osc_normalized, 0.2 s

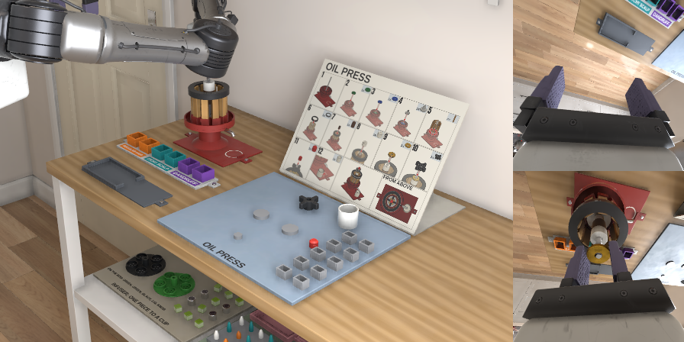R 639 -233 228, 0 0 -100, 2 -100 0, 32. L 378 -30 387, 0 0 -100, -12 -99 0, 94. Base. Camera -989 -1202 837, 80 41 -44, 46 -89 1

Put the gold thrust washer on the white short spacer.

[0.001, -0.003, -0.016, 0.000, 0.000, 0.000, 0.99, 0.000, 0.000, 0.000, 0.000, 0.000, 0.000, -1.00, 0.000, 0.000, 0.000]
